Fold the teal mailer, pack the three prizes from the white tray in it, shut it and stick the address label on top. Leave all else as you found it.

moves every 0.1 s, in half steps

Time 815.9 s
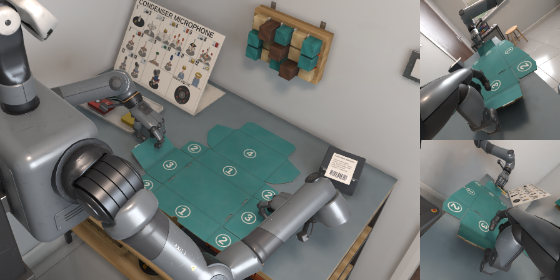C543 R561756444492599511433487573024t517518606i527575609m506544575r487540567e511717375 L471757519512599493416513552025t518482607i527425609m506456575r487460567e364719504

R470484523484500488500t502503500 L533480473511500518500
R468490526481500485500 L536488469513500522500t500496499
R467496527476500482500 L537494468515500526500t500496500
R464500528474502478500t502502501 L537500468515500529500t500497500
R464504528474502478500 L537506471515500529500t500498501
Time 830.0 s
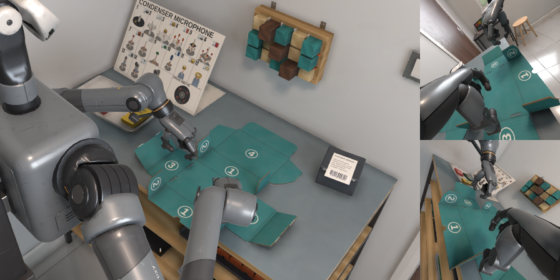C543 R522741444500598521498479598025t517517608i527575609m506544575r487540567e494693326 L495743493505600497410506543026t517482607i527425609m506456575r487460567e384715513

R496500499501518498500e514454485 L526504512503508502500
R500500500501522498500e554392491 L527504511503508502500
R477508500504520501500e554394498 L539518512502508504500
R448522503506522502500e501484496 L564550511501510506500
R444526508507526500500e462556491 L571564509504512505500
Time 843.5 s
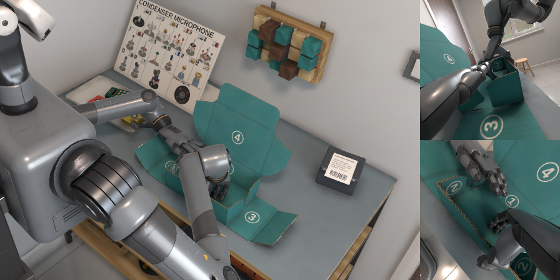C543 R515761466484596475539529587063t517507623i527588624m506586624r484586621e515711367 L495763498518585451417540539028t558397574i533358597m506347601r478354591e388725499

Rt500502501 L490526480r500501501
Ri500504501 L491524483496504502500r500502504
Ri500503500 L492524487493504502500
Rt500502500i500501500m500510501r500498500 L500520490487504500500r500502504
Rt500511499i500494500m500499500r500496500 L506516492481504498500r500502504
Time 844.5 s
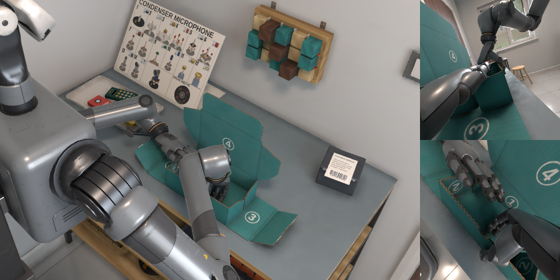C543 R515762466484595474539530587040t518520623i526575624m506579623r484582620e515711367 L493765493520581444422547540028t558397574i533358597m506347601r478355595e387727496

Rt499493501i501509501 L505522504502500501500r500501502
Rt500493501i501510501m500506502 L506528505508500496500r500502503
Rt500494501 L506530505509500494500r500503504
Rt500496500i501511500m500507501 L505530506508500496500
Rt500497500 L505526504504500501500t499500500r501504505
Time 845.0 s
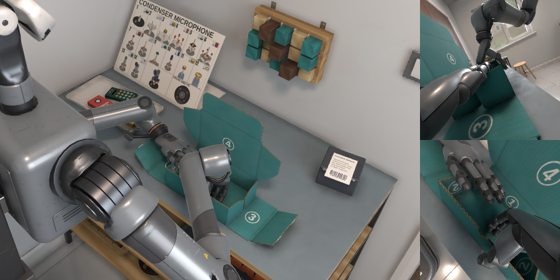C543 R515762466484595474538531587051t517510624i526576624m506579623r484582620e515711367 L494767494528584453426550545028t558397573i533358597m506347601r478355597e386727495

Rt500502500i501506501m500503502 L502524501
Rt500505500i500504501m500500502r501494501
Rr501493501 Lt501500501
Lt502501501
R502524494t500502500 L500524500t500500501
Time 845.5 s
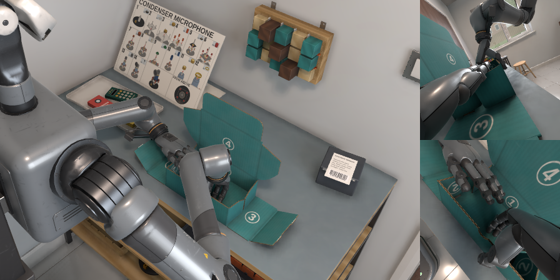C543 R515762466483595474538531587047t517512624i526575624m506578623r485575621e515711367 L494767494527584453426549545028t558397574i533358597m506347601r478356598e386727495

R500516493t499497500i501510501m500506502r500505500 L500526500t501500500
R498504489t499489500i502516501m500514502r499516500 L500528500t501500500
R497486490t499485500i502520500m500516501r498517501 L500530500
R499468494t500487499i502518499m500517500r498517499 L500532500t500500501
R502444501499500502500i501509499e517480501 Lr500501502
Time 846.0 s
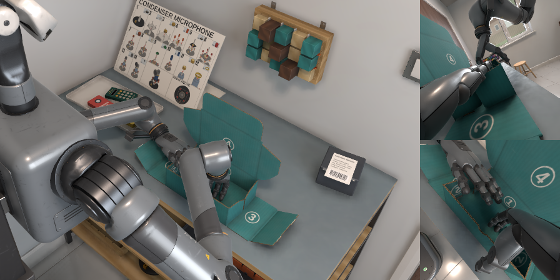C543 R514757464482594472538533586081t516498624i528596625m506596625r483594622e516710366 L495767494528584454426550546029t562398574i533358597m506347601r478356598e386728495

R507430500504496498500t500497500i500503500m500504500 L497532500
R527428488526484485500t500499500 Lr500502502
R548438474542470474500i500499500m500499500 Lt496499501r500502502
R569460459532456481500i500499500 L496534499494498508500t496498500
R585482454513448492500 Lt496498500r500502502
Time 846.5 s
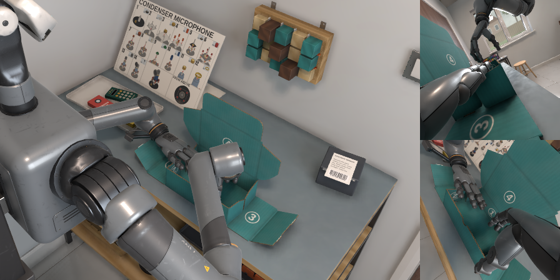C543 R525741457500600492516508598084t517497623i528597625m506597624r483597621e517697350 L495767494529584454426550546028t559397574i533358597m506347601r478356598e386727495

R602494452503442500500 L497534500t497499500r500501501
R606496450500440500500e519428479 Lt498500501
R606498453502442501500e516462499 Lt498500501r500501500
R599502459506446505500 Lt497499500r500501500
R591508469520452513500 Lt498499500r500501500
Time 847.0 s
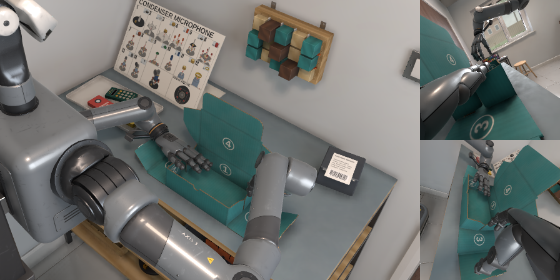C543 R552739444501600497465504594084t517497623i528597625m506597624r483597621e522683346 L495767494529584454426550546028t557397574i533358597m506347601r478356598e385728494

R583516480535458519500 Lr500501499
R572522487546466525500 Lr500501499
R564526491551474529500 Lt499500500r500500498
R551526496545480527500 Lt499500500r500499497
R527518501525488514500 Lt498500500r500499496
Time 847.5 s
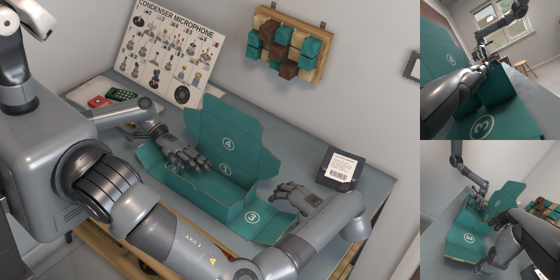C543 R567744442475591534447458573084t517497623i528597625m506597624r483597621e523697360 L495767494529584454426550546028t557397574i533358597m506347601r478355597e385728494

Lr500498495
Lt498499500r500499495
R502504501497502500500 Lt498499501r500500498
R503504502
R501512506504500505500t500496500i500504500m500504500r500503500 Lt500500501r500501502
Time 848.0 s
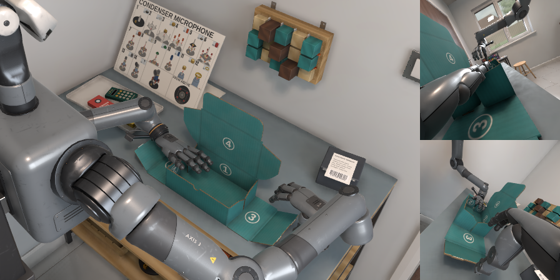C543 R567744441475590535446457573084t517497623i528597625m506597624r483598621e524698362 L495767494527584453425549545028t559397574i533358597m506347601r478354591e386728495

R498536509518502516500t500491499i501508499m500509500r499509500 Lt500500501r500501503
R489552514531502526500t500491498i501508499m500509500 Lt498500501r500502504
R480552520533500525500
R472540527527498521500r500502500 Lr501503504
R467522530519496515500t501500500 Lt498500501
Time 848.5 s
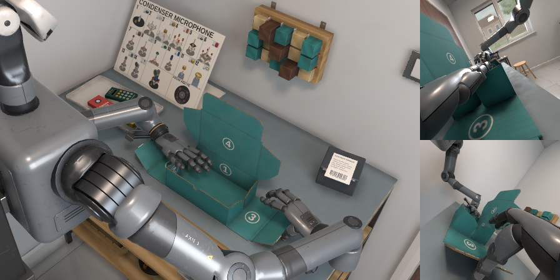C543 R561754446459572555457431558096t516486621i529606623m506607625r482607621e521706372 L495767494527584453426549545028t558397574i533358597m506347601r478354594e386728495

R468500529514496511500 Lr501502504
R476478522510496510500
R480452520507496508500
R476426525506496505500t500501501e492496464 Lt499500501
R466414532508498506500e491494458 Lr501503504
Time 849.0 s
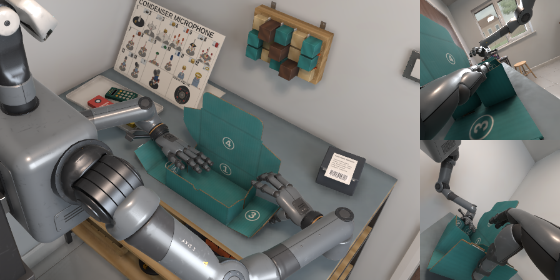C543 R553741452452565560460424550096t517486621i529606624m506607625r482607621e518709369 L495767494528584453426550545029t558397574i533358597m506347601r478354595e386728495

R454420540507500508500 Lr501504504
R444438550507500508500t501503501 Lr501504505
R440458555507500508500t501504501 Lt496499500
R440476555505500506500t501504501 Lr501503504
R443492552505500504500e486516499 Lr501502503
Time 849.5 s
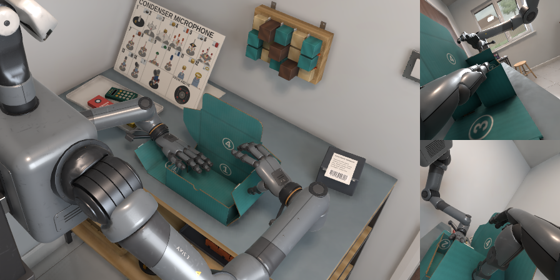C543 R537727465449559563464419546096t517487621i529606624m506607625r482607621e514711364 L495767494528584453426550545028t555396574i533358597m506347601r478356598e386728495

R456500542505500504500e489512502 Lt501500500
R484504518 Lt501500500
R516508492 Lt501500500r500502502
R551510466498500499500t501502501 Lt501500500
R574518448495500496500
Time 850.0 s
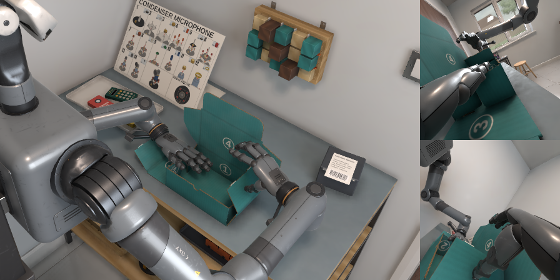C543 R539728463449558563464419546096t517490622i529606624m506607625r482607621e513712364 L495767494528584454426550545028t558396574i533358597m506347601r478356597e386728494

R581538443492500497500t500499500 Lr501503503
R569560452492500497500e521486519 Lt500501500
R550580468e517494531 Lt501501501
R525584487t500499500 Lt500500501
R502570504t500499500 Lt500500501r501502503
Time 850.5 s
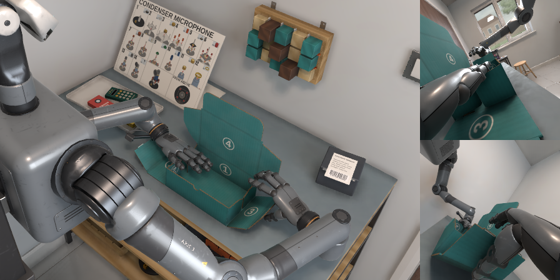C543 R552745453450561561463421548096t517488622i529606624m506607625r482607621e517710370 L495767494528584453426550545029t559397574i533358597m506347601r478357598e386728495

R488542516500500500500 Lt499500501r500501502
R479512521505500504500 Lr501502502
R477486523510500507500 Lr501502502
R480466520512500511500 Lt499500500
R481462518515500514500 Lr501502502
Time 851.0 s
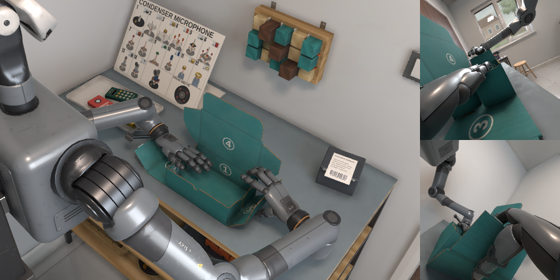C543 R545743458447553566467415542096t517487622i529606624m506607625r482607621e515713371 L495767494528584453426550545028t558397574i533358597m506347601r478357598e386728494

R479470521518498516500
R476484522518496516500
R479494521515496514500t500501500 Lt500500501r500501502
R485500516510496507500
R493502512505498504500 Lt501500500
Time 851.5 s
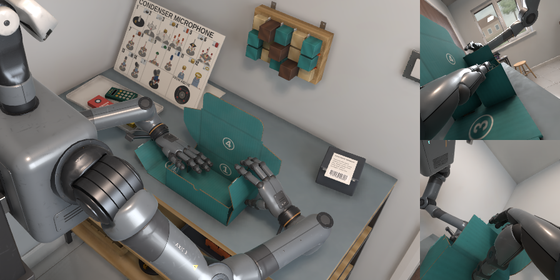C543 R540739462440539570475408530096t517486621i529606624m506607625r482607621e511717374 L495767494528584453426550545028t558397574i533358597m506347601r478356597e386728495

hold
R501504506t500502501 Lt501501500
Rt500503501 Lt501501500
Lt500500501
Lt500500501
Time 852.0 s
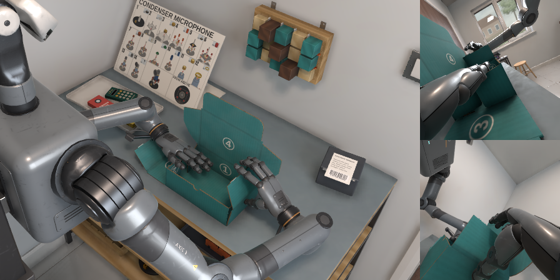C543 R539739462440539570475408530096t517486621i529606624m506607625r482607621e511717374 L495767494528584454426550545028t558397574i533358597m506347601r478356597e386728495

Rt500503501
hold
Rt501504501 Lt501501500
hold
Lt499500500
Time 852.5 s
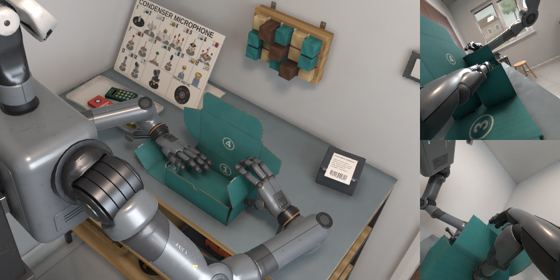C543 R539739462440539570475408530096t517487621i529606624m506607625r482607621e511717374 L495767494528584453426550545028t558397574i533358597m506347601r478356597e386728495

Rt501504501
Rt501504501 Lt499500501
Rt501504501
hold
Rt501503500
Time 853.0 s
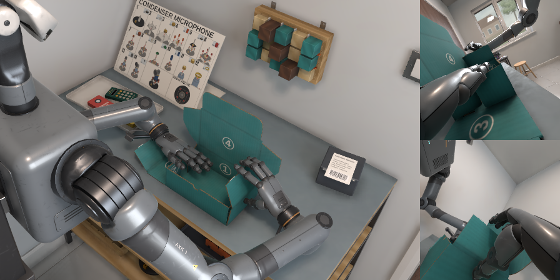C543 R539739462440539570475408530096t517489622i529606624m506607625r482607621e511717374 L495767494528584453426550545028t556397574i533358597m506347601r478356597e386728495

Lt501500500
hold
Lt501501500
hold
hold
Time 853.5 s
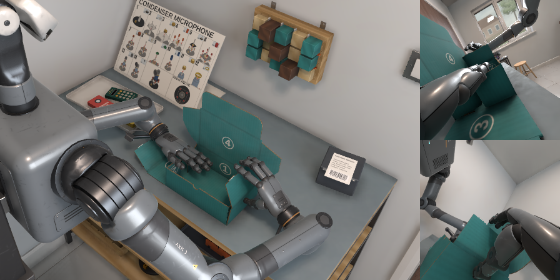C543 R539739462440539570475408530096t517490622i529606624m506607625r482607621e511717375 L495767494528584453426550545028t556397574i533358597m506347601r478356597e386728494

R502502504 L497532500t499500500
Lt501500500
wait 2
Lt500500501
hold
Lt501501501
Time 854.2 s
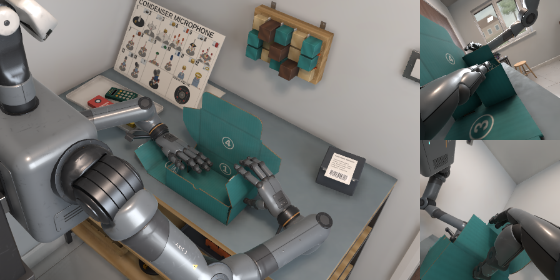C543 R539739462440539570475408529096t517490622i529606624m506607625r482607621e511717375 L495767494528584454426550545028t559397574i533358597m506347601r478356597e386728494

hold
hold
hold
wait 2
R502508504t500507503i500499500m500498500r500498500 Lt499500500
R502514504499498502500t500516503i499493501m500493500r501492500
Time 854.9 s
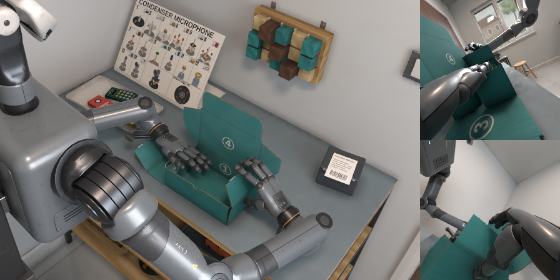C543 R539740462440539570475408529096t517491622i529605624m506606624r482606621e511717375 L495767494528584453426550545028t557397574i533358597m506347601r478356597e386728495

R502516504497496500500t500519502i499489501m500488500r501487500
R504514505t500514501i499486501m500488500r501488500
R504512505498498499500t500510499i499491500m500488500r501488500 Lt502501500
R501512506498498499500t500512500i500501500m500488500r501488500
R501512506498498499500t500512500m500488500r501488500 Lr501503503
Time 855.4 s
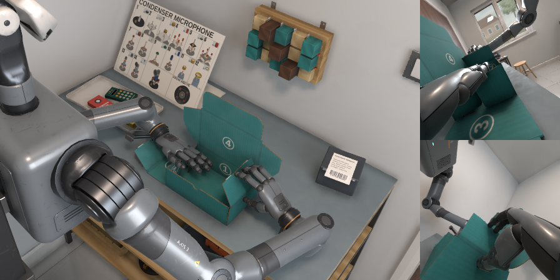C543 R540742461439540568473409530068t516506623i528595625m506587625r484586621e512717377 L495767494528584454426550545028t556397574i533358597m506347601r478356597e386728495

R502510504498498499500t500507500m500489500r501494500 L494532501t503501500
R501508506497496498500t500506500m500495500r500495500
R500510507495496496500m500496500r500497500 Lt502501500
R501510506494494495500e512490504 Lt501501501
R501510506492492494500 Lt500500501
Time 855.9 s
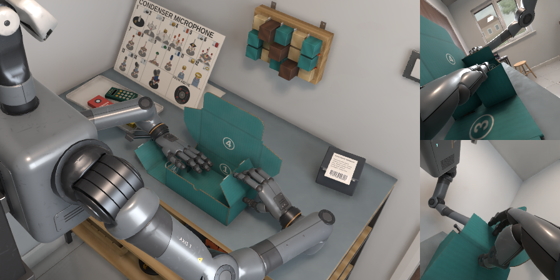C543 R540744461437545564469411532061t516511623i528598624m506580625r485579621e514715378 L495767494528584453426550545028t556397574i533358597m506347601r478357598e386728495

R498510506489492492500t501504500r500499500 Lt500500501r501501502
R497510508487492488500t501500500i500498500r500503500 Lt498500500
R496512509483492482500t501514499i499490501m500495499 Lt495499500r501502503
R496514509479494479500t502524496i499484501m500492498 Lt495499500r501503503
R493514510477494475500t501518498i499489501m500493499 Lt498499501r501503503
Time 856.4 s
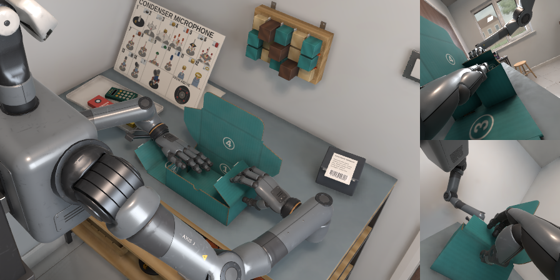C543 R539747462442563551453423543043t516522623i527586625m506576624r484582621e517713377 L495767494528584454426550545027t553396574i533358597m506347601r478356597e386728495

R492512511475494471500t501511499m500494500r500496500
R489514514471494468500t501501500i500503499m500496500 Lt498499500
R488516513470494467500t501499500i501504499m500498500e515476477 Lt498500500r501502503
R488520513470496467500 Lt498500500r501502503
R488526513471498468500m500500501 Lr501502503
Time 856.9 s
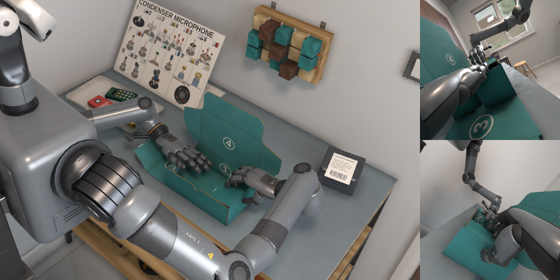C543 R538750463463588529432453556043t517521623i527587625m506573623r485578621e520707371 L495767494528584453426550545027t553396574i533358597m506347601r478356597e386728495

R490528513473500469500t501504500i500498500m500497501r500497500
R493528510476500472500
R497520508485500484500m500496500 Lr501502502
R498512506 Lr501502502
R499510504498500499500t500503500i500501500m500499500 Lr501502502
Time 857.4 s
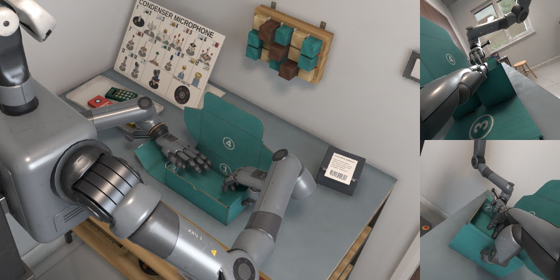C543 R537753463479596517426473561042t517520623i527585625m506572624r485575621e522704370 L495767494528584453426550545027t554396574i533358597m506347601r478356597e386728495

Rt500502500 Lr501502502
Rt500501500i500502500 Lr501502502
R501510506t501505500i500500501
R502516504495500496500t501506499i500499500 Lr501502503
R503520502492500494500
R503520502490500493500m500498500 Lr501502503
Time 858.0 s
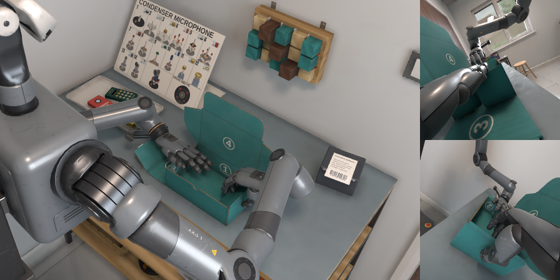C543 R537755463482597515425477562041t517521623i527586625m506572624r485575621e522704370 L495767494528584453426550545027t554396574i533358597m506347601r478356597e386728495

R503520502490500490500t500505500i500499500m500497500r500499500
R503522502490500490500i500498500
R504520501490500490500t500505499m500496499r500498500
R506518499490500490500t501507499i500497500m500496499r500498500 Lr501502502
R506516499492500491500t501507499i500496500m500495499r500498500 Lr501502502
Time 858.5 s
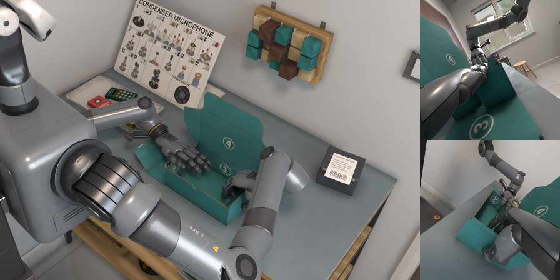C543 R538758462491599507423489563034t517526622i527583625m506569624r485573621e523703370 L495767494528584453426550545027t554396574i533358597m506347601r478356597e386728495

R506516499492500491500t501507499i500496500 L497532500r501502502
R506516499492500491500t501507499i500496500m500495500r500498500
R508516499492500494500t500508499i500496500m500494500r500498500 Lr501502503
R510516497494500495500t500508498i500496499m500493499r500498500 Lr501502503
R510518497494502495500t500509498i500495499m500491498r500497500 Lr501502503
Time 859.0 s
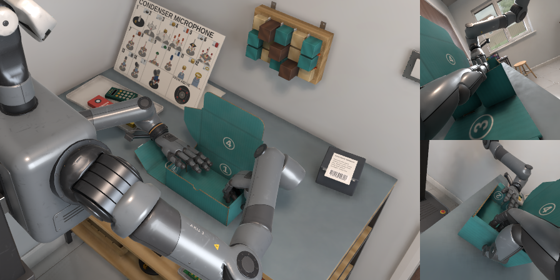C543 R538759462498600501422498563025t517531622i526577625m506568624r485571621e524702370 L495767494528584453426550545027t554396574i533358597m506347601r478356597e386728495

R510518497495502496500t501509498i500496499m500490498 Lr501502502
R510518497495502496500t501509498i500497500m500490498 Lr501502502
R507518498t501509498i500497500m500490498 Lr501502502
R507518498496500499500t501509497m500489497 Lr501501502
Rt501512496i500496499m500488497r500498500 Lr501501502
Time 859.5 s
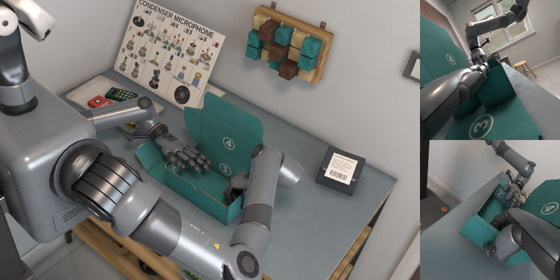C543 R539760461501600499422501563019t517534622i526572624m506567624r485568621e524702370 L495767494528584453426550545027t554396574i533358597m506347601r478356597e386728495

Rt501513496i500496499m500487497 Lr501502503
R506516499t501513496r500497500 Lr501502503
Rt502514496i500497500m500486496r500496499 Lr501502502
Rt502515495i500497500m500485496 Lr501501502
R504516501t502517494i500496499r500496499 L497534500r501504504
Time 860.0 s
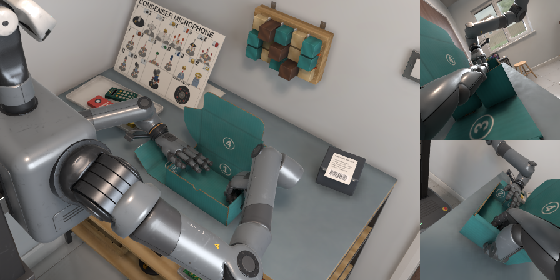C543 R539760461501600499422501563015t517535621i525568623m506566624r486566621e524702370 L495767494529584454426550545027t554396574i533358597m506347601r478355596e386728495

Rt502518494i500496499m500484495 Lr501502503
R504516501497502500500t502520493i500496499 Lr501502502
Lr501503503
Rt503522492i500495499m500484494r500496499 Lr501504504
L499522502r501503503
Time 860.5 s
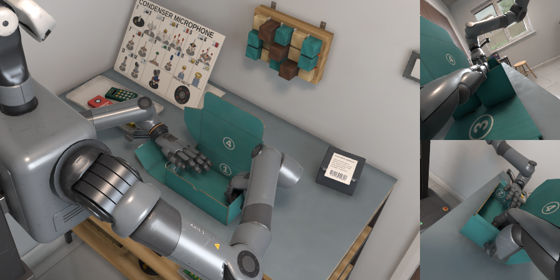C543 R539760461501600499422502563013t517536622i525566623m506565624r486565621e524701370 L495767494528584453426550545027t554396574i533358597m506347601r478357598e386728495

Rt503523491i500495499m500483494 L499504502r501502502
L500484500r501502502
Rt503524490i500494498m500483493r500496499 L501462498498500503500t499500500r501501501
L504438491508496503500t502500500r500499499
Rt502523490i499490497m500480492r500496499 L503426480520490503500t503500500r500497498
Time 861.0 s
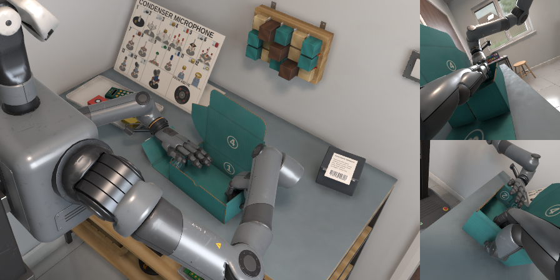C543 R539760462501600498422502563009t518539621i525566623m506563624r486562620e524702370 L494759494526586455424547545027t553396574i533358597m506347601r478359599e383727496

Rt502524490i499489497 L503414462533484503500t504501500r500497498
L506402452544480501500e474500495
Rt502525488m500481491r500497499 L505426461534484501500r500499499
L505466484t501500500r500499498
L503496500503500500500
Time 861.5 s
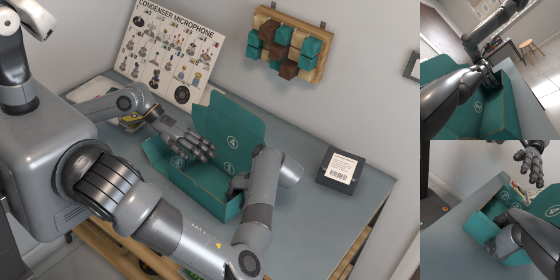C543 R539760462501600499422502563007t518540621i525565623m506563625r486561620e524701370 L495740486529594484417533545028t558397574i533358597m506347601r478355597e377727495

Lr500499498
L502504501r500499498
Lt498500501i499511510m500503503r500499498
Ri499489496m500480490 Lt503509508i495550522m500532521r501513511
Lt500519517i491589502m500587516r506561521
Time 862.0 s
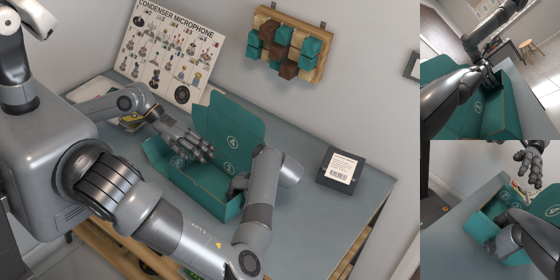C543 R539760462501600498422502563007t518540621i525565623m506562625r486561620e524701370 L495740486529594484418534546018t558398576i531373609m506355609r479361603e378727495

Lt491529523i493586459m500606474r509598491
Lt478531521i497551447m500578445r507588449
Lt481520512m500530450r503545441
Rt501524489r500498500 Lt487508503
Lt496504501i500500496m500500493r500500491
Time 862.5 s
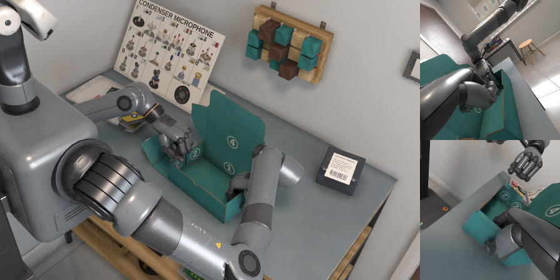C543 R539760462501600498422502563007t518540621i525565623m506562625r486561620e524701370 L495740486529594484418534546000t540432601i525458567m506461569r487464565e377727495

Li500500498m500499495r500499494
L535496477500506500500t499503501i500499498
Rm500479490r500497499 L578488444500514500500
L595490421500514503500t499501500i500499499
L590500415498508506500t499501500
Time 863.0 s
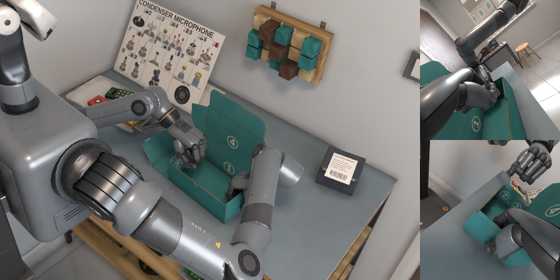C543 R539760462501600498422502563007t517540621i525564623m506562625r486561620e524701370 L508738475527594482421533552000t539436601i525457565m506460565r487463559e392727496

L578514414492504511500e584486491
L570528415485502516500e578472509
L560540425485500516500t499500500e565466520
L546544442488498513500e550468520
L533544463492498507500t498499500i500501500e535474517
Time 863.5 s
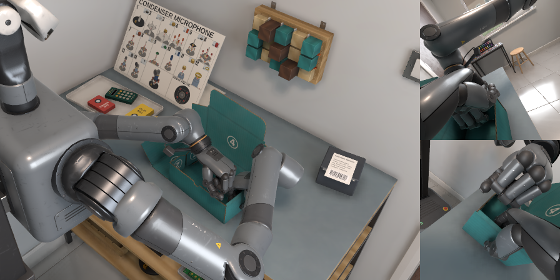C543 R540760461501600498423502563005t517541621i525564623m506562625r486561620e524701370 L524745454515595472419528551000t538436602i525457564m506460565r487463558e411720498

Rt501521491m500479489 L524550478e523480513
L516548492r500499502e514486511
L508540503e506492509
L501536508e501496506
L499534512
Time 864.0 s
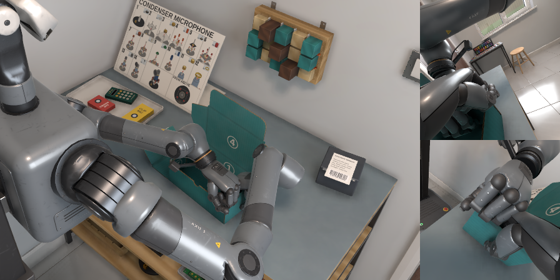C543 R540760461500600498423502563005t517540621i525563622m506561624r486560620e524702371 L527753450516595472419529551000t538437602i525458565m506460565r487462560e414716500

R500514500t501522490i500492497 L498536513
R500520500 L496538515
R500524500i500494498m500482490r500497499 L492544517
R500530500 L491548518
R501530498r500499500 L491548518
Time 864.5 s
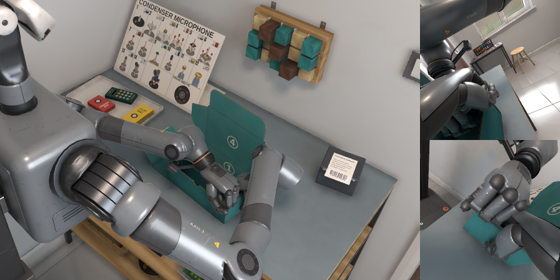C543 R539762461501600498423502564003t516540621i525561621m506558622r486558619e524702372 L527754450518594473420530552000t538437602i525458565m506458563r487462560e414716501

R501528498t505528485m500490497 L491548518494498511500
Lm500502501r500500499
hold
Lm500503501
Lr500501499
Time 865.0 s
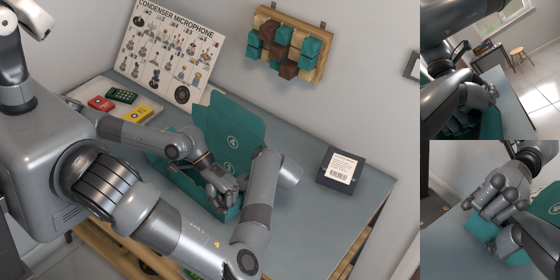C543 R540762461502600497423503564003t516540621i525561621m506559623r486559620e524702372 L526755450517595472420530552000t538437602i525458565m506458564r487462560e414716501

Lm500503501
Lt500500499m500504501r500501499
L494534518
R500520500 L495508516
R500518500 L491478521497496508500
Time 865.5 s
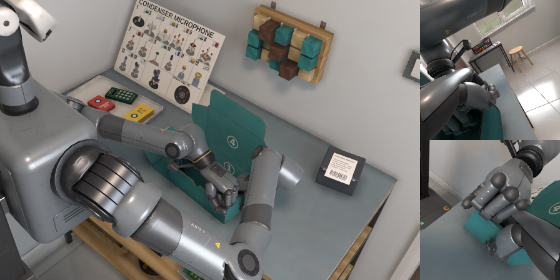C543 R540762461501600497423503564003t516541621i525562622m506559623r486559620e524702372 L525754451514595473419527552000t538437602i525458564m506462565r487463559e414716501

R500516500 L483446535501496498500
R498514499 L472424554506498489500t499499500m500499500
R498512499 L449424580512498484500m500498500
R500510497 L434442593514500485500
L427466596507500490500m500498500
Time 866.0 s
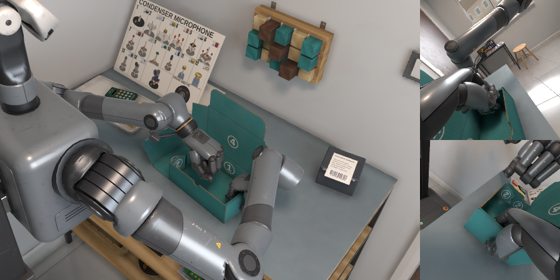C543 R540762462501600498422502563003t516541621i525562622m506560624r486559620e524702371 L514737469525595482421531554000t538437602i525458564m506461565r487463559e400713512

L425486592500500493500
L419496589496500495500
L417500590495500494500
L417502593496502495500
L418502598495500496500
